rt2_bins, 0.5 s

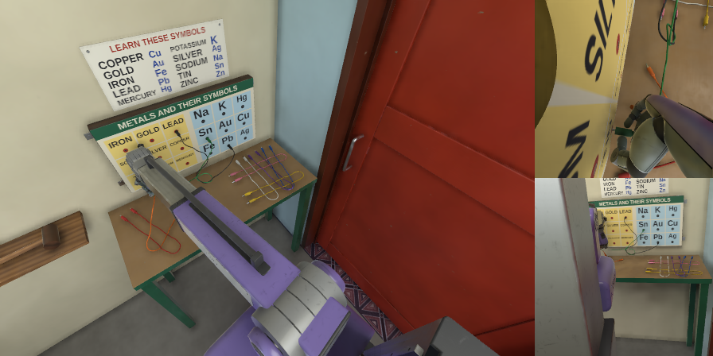R 816 46 96, 57 51 -65, -29 -61 -73, 3, tips 18 32 104, 18 64 105, 7 36 85, -8 30 75, -18 31 67. Base. Camera 13 117 855, 48 -46 -74, -69 -72 0

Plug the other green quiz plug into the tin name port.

0 119 130 127 128 118 135 249 128 129 128 128 127 128 127 128 128 127 129 131 127 129 130 128 128 128
